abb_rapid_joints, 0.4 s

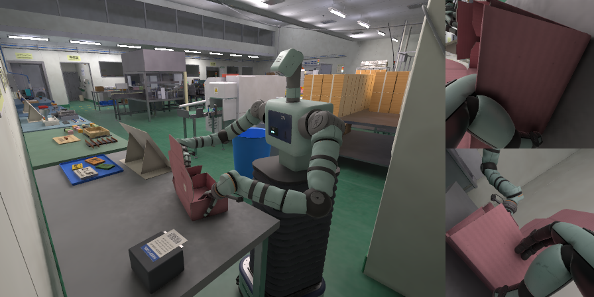R joints 33 43 -19 72 148 -90 -68, 500 -208 83, 16 60 -79, -7 80 60, 50, tips 13 8 105, 17 70 106, 4 71 106. L joints 35 40 -40 102 68 -59 -31, 505 107 23, 51 4 -86, -9 100 0, 34, tips 13 -16 104, 18 -63 105, 3 -62 105. Torso joints 292. Base. Camera 701 859 545, -34 -89 -31, -93 36 -1
T_ROB_R: MoveAbsJ [33.3,42.7,-18.6,71.6,148.1,-90.4,-67.6], vmax, fine, tool0;
T_ROB_R: g_MoveTo 50.0;
T_ROB_R: Set_thumb [12.8,7.8,104.6];
T_ROB_R: Set_index [17.2,70.2,105.6];
T_ROB_R: Set_middle [3.6,70.6,105.7];
T_ROB_L: MoveAbsJ [35.0,39.6,-40.3,101.7,67.6,-58.8,-31.4], vmax, fine, tool0;
T_ROB_L: g_MoveTo 33.9;
T_ROB_L: Set_thumb [12.9,-16.0,104.1];
T_ROB_L: Set_index [17.8,-62.7,105.0];
T_ROB_L: Set_middle [3.4,-62.3,105.1];
Set_torso [291.6];
Set_base [0.0,0.0,0.0];

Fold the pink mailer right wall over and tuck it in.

T_ROB_R: MoveAbsJ [31.8,33.7,-14.5,70.8,146.7,-90.1,-67.9], vmax, fine, tool0;
T_ROB_R: g_MoveTo 50.4;
T_ROB_R: Set_thumb [12.8,7.5,104.2];
T_ROB_R: Set_index [18.3,71.2,105.6];
T_ROB_R: Set_middle [3.6,70.1,105.7];
T_ROB_L: MoveAbsJ [33.9,39.0,-40.3,101.4,65.2,-57.5,-32.3], vmax, fine, tool0;
T_ROB_L: Set_thumb [12.9,-15.9,103.8];
T_ROB_L: Set_index [17.7,-62.1,105.0];
T_ROB_L: Set_middle [3.4,-62.1,105.3];
Set_torso [290.8];
Set_base [0.1,0.0,0.0];
